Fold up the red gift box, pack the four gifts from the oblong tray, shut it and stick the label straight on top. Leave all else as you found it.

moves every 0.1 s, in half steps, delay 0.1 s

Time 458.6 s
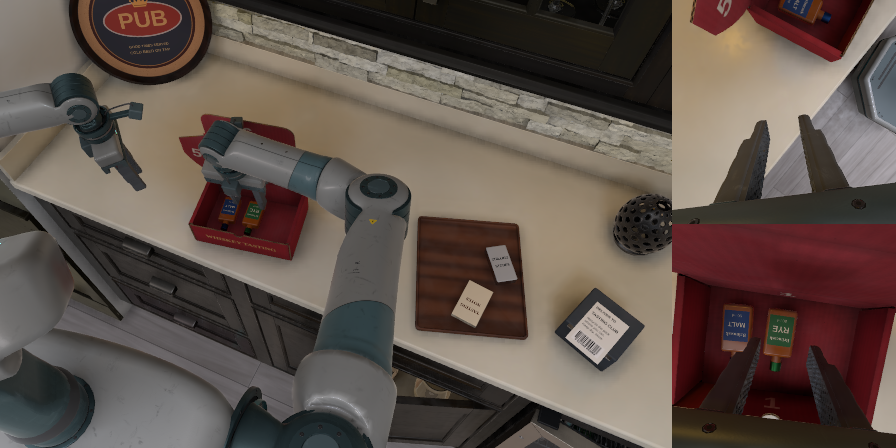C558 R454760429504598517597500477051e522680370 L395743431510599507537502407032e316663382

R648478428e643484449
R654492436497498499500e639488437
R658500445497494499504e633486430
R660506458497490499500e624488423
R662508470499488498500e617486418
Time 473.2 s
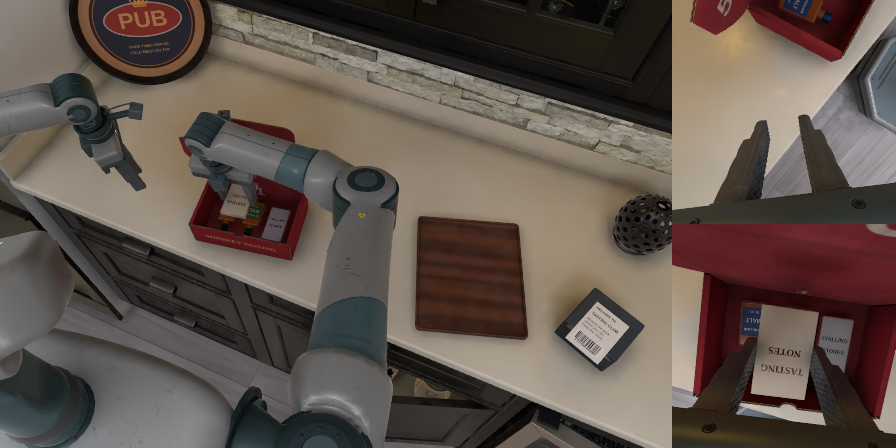C558 R446760430505599516597499477057e512680372 L394743431510599507537502407032e316663382

R506588499e474544487
R509550500e483528491
R505522497e488518495
Re493506499
hold
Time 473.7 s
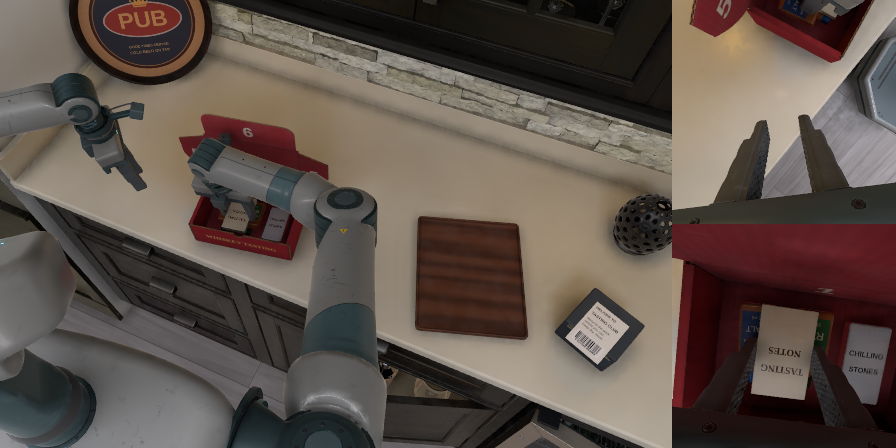C558 R445777431504599517597500477057e507689369 L395742431510599507537503407032e316663382

R502498496
R502498496500500500510
R502496496
R501490497
R501464497
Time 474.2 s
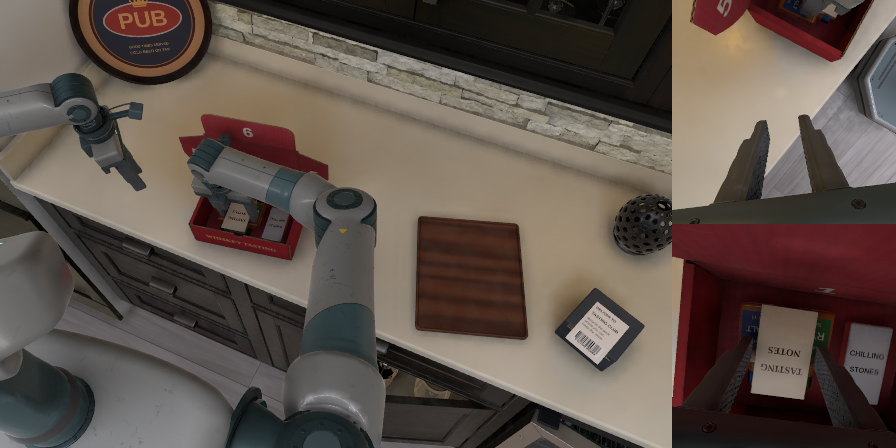C558 R444777431504599517597500477067e507689369 L395742431510599507537502407032e316663382

R502432496
R508398491
R520384482501496502465e547438515
R546400481510478506500e592448501
R576428480518454511500e642460479 L504496500499504498500
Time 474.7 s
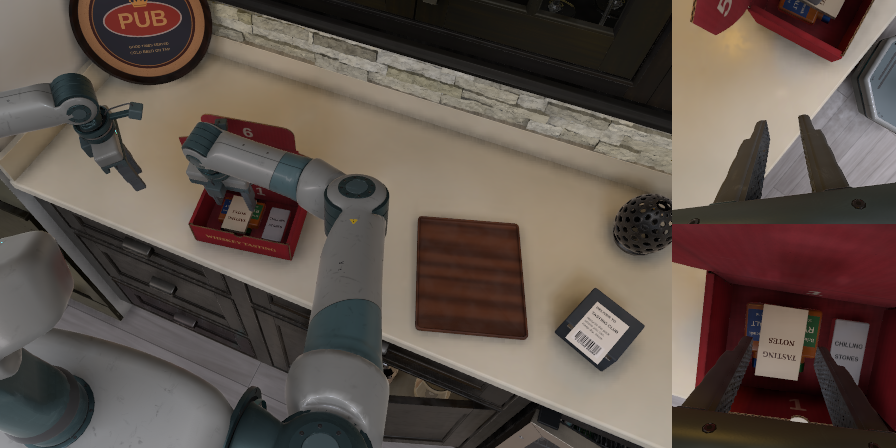C558 R445762430504598517598500478062e513681371 L395743431510599507537502407032e316663382

R605452482525436516500 L518490520499516487500
R621458482530426520500 L536480544500532472500
R627460481531422522500 L547472567501548458500
R624460480530422520500e676482396 L551470579504556450497
R613462484529430518500e643470403 L544472581504554450500
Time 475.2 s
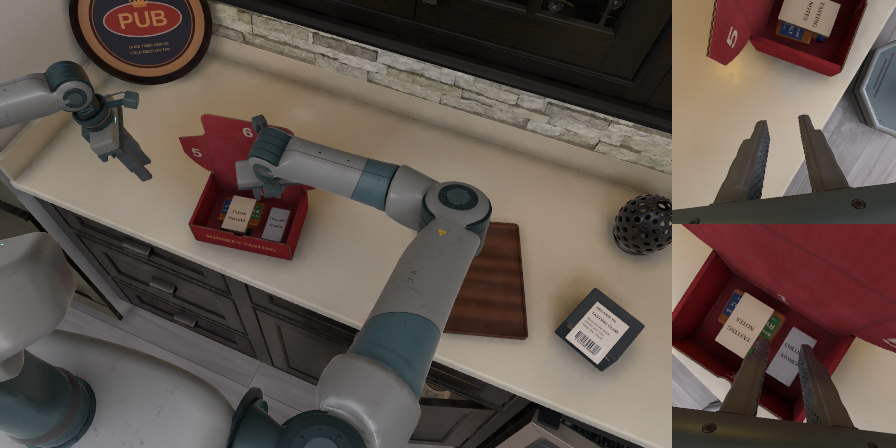C558 R467749426480593532596511526032e552675359 L400740438525597503521497402032e316665383

R599464488526438517500 L535476579504548454500e555552529
R590468488525442516500 L528484567503542461500
R584472489522444515500 L526498545504530470500
R579476490521446513500 L525508527504520482500
R572474501521448513497e526540453 L522510515503512489503
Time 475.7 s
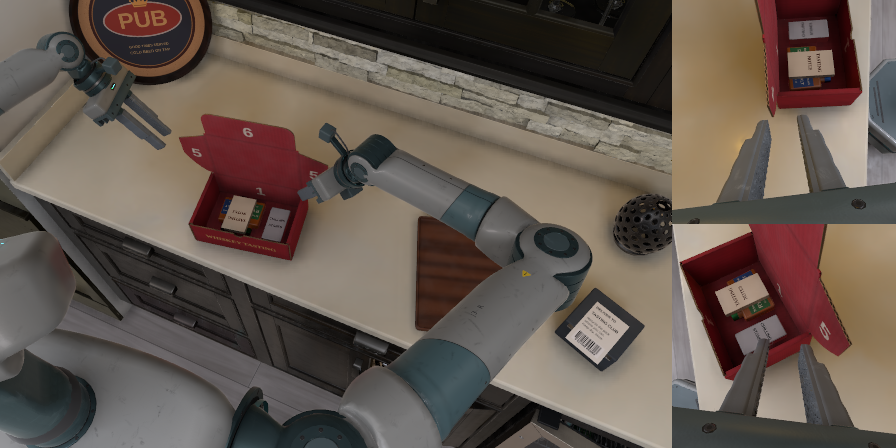C558 R490742424452581533569513571032e579671339 L407736454555583489483497401029e327674388

R561480523523446512500e494568481 L515506506
R553484546524446514500e460582515
R534494556521450513503e438572540
R509508552518460511500
R493514536511474507500
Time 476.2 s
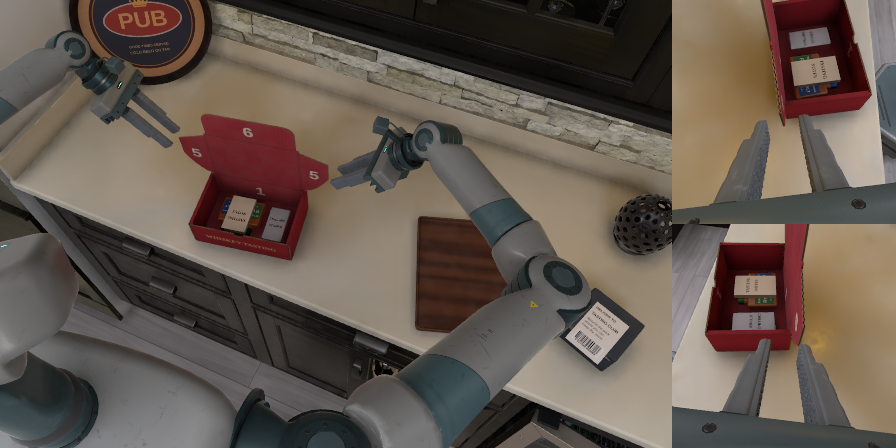C558 R504738430432570521534504594032e577684335 L411738457558580486478499402032e331676390

R492510518
hold
hold
hold
R501498497502500499500
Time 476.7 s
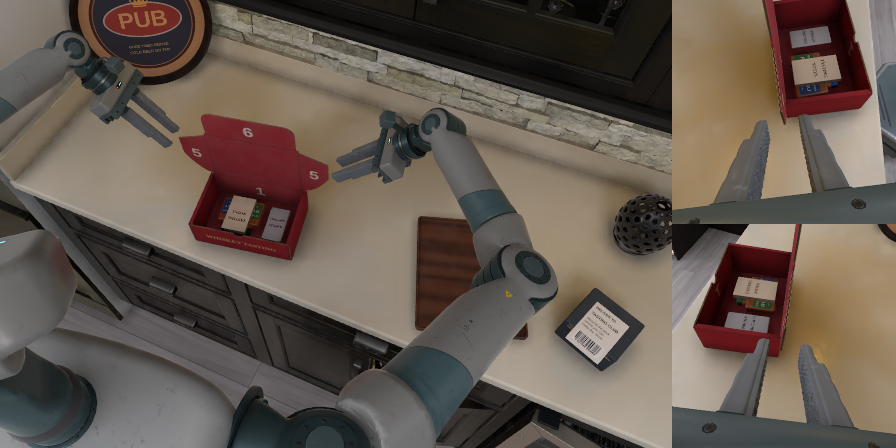C558 R503740436428567516523501597032e570687341 L410738457558580487478500402032e331676390

hold
hold
hold
hold
hold
hold
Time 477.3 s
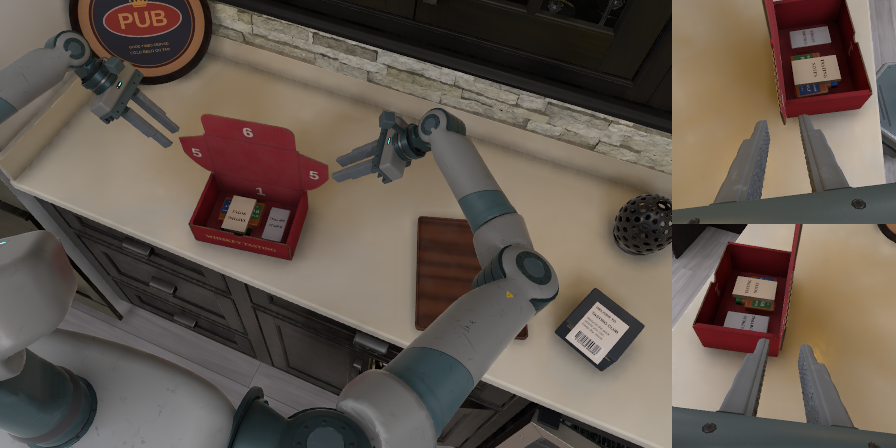C558 R503740436428567517523500597032e570687341 L410738457558580487478499402032e331676390

hold
R502498496 L503498498
hold
hold
L501496497
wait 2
R479516500498500488500 L517520493
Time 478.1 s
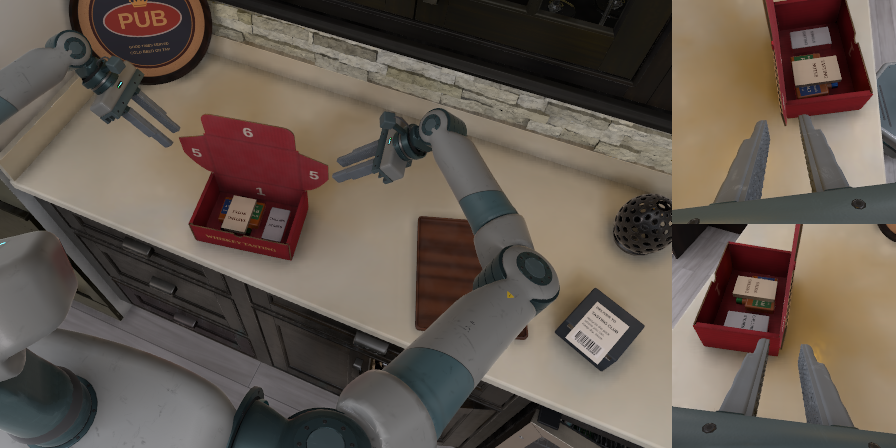C558 R504740436428567517523500597032e571687341 L411738457558580487478499402032e331676390

R459534505494500478500 L533542488
R445544508493500472500 L544556484
R448542509494502473500 L541552488
R466528505496500481500 L526536490
R486512499500500491468 L512514493502500499467
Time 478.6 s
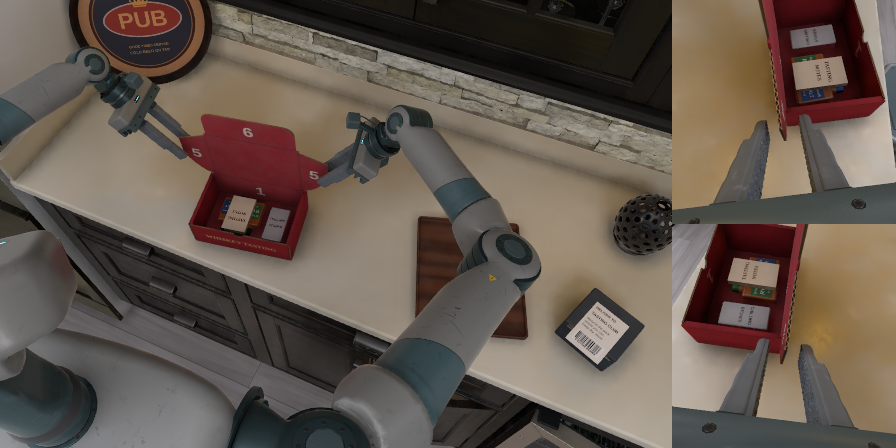C558 R494748437440579514523501597032e565685347 L418747455558580486478499402032e335681391

hold
L502496496
hold
hold
hold
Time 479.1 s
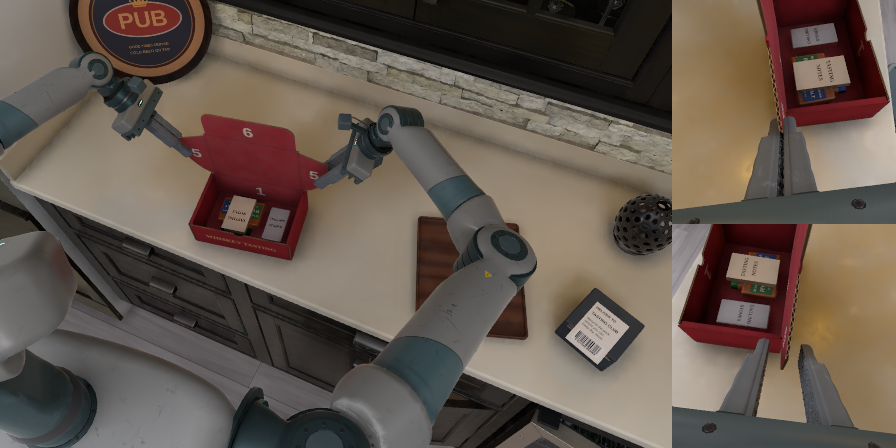C558 R494749437442580514523500597017e563685348 L418749455558580487478500402002e335682391

L502496496
hold
R500498496500504500500 L502496495500496500500
R498498488500526500500e526494481 L502498487500476500500
R495498480502548499500e547492464 L501498477501452502500
R490498474502562499500 L501498469503438501500
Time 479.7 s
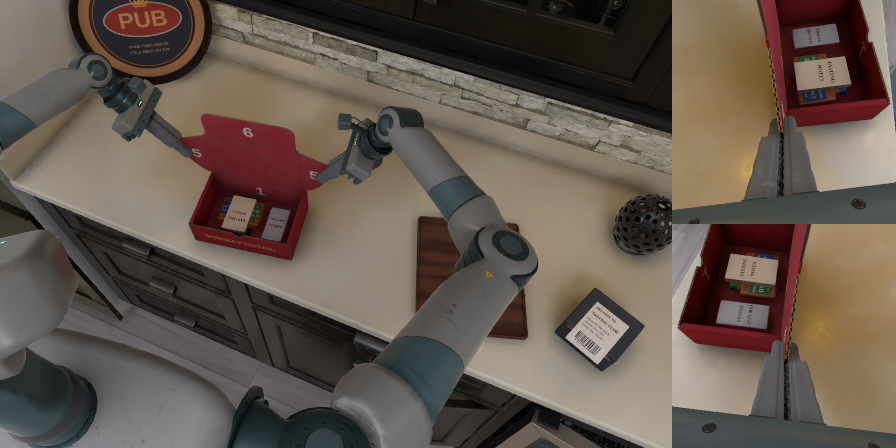C558 R494749437442580516527500596002e565685347 L418749455559580489483500402002e333682389

R486500471502564499500e536508461 L504498466503436501500e432484458
R484500472502562499500e517532465 L506498469503438501500e447482468
R482500476502562499500e497560470 L507500471500440500500e464494472
R479502480502560499500e476586474 L512502473502440499500e478522473
R478502482503560501500e455604477 L514502472502440499500e493550472
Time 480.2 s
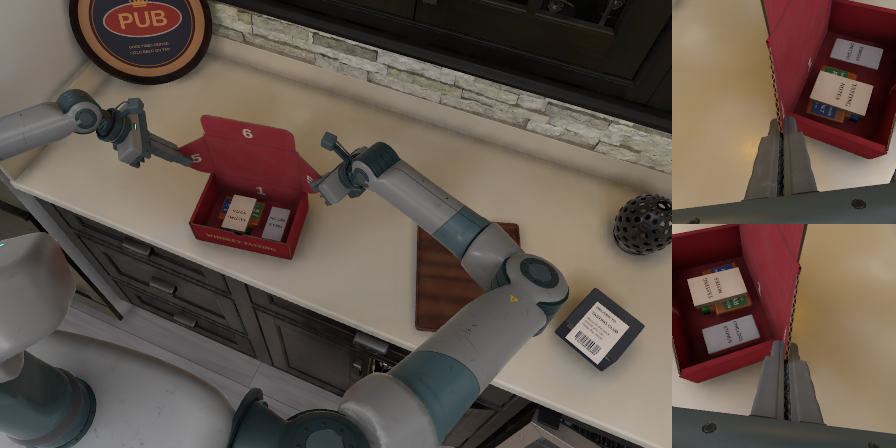C558 R491749432458579544570498571002e574689337 L419749448557579521532502405002e317679379

R477502483503560501500e438608484 L514502472503442498500e509574472
R475504484505566502500e424598495 L519504473503436498500e529604470
R469504485507576501500 L523506476507426496500e552620475
R467506486508582502500 L526506474508418493500e578624483
R466506489510584506500 L528506477508418493500
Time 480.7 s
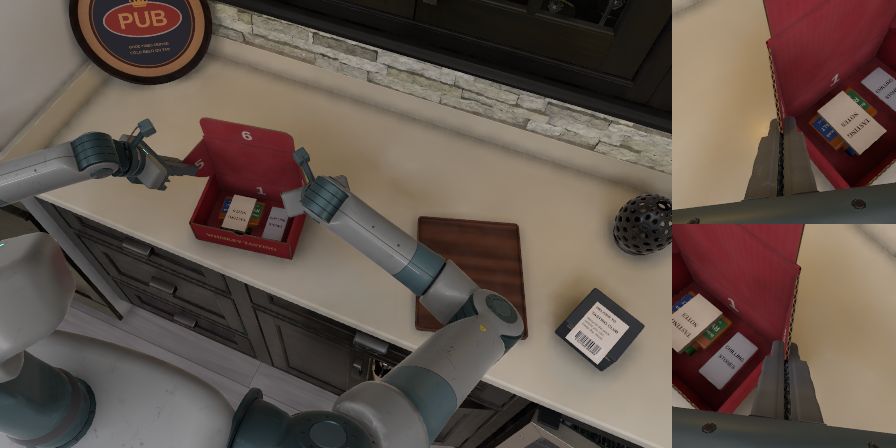C558 R485749428486577563597497526002e560711333 L422749443540577550575503434002e319697371

R468506493512578505500 L526508481510422490500
R477514488525552500500 L515514482523448487500
R488522479538522494500 L502522478537476488500
R496530472550502488500e506548434 L492530474551496489500e475554420
R498534469554498486500e511546430 L491532473554500490500
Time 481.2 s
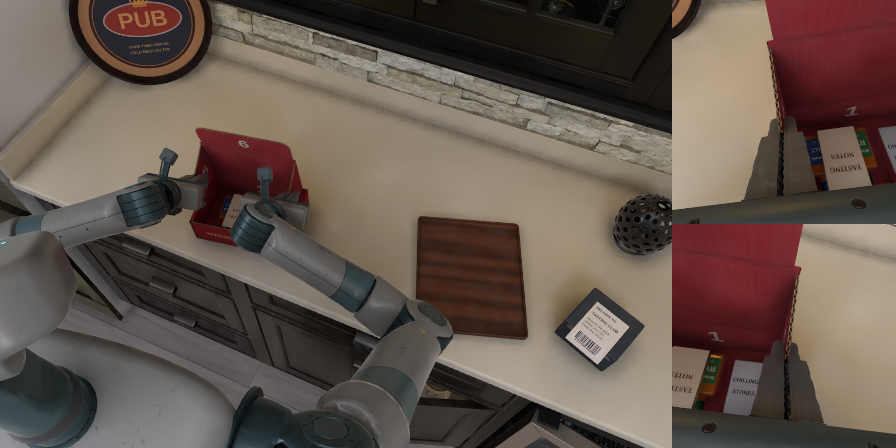C558 R479751426518564574597500476002e538727334 L427751438517564574597500478002e334719365

R499532473550500488500e502542439 L493532476550500490500
R500530479541502491500 L496528484542500492500
R500520488527502494500 L497520490528498496500
L499508494513498499514
R502502496502500499500 L496500493
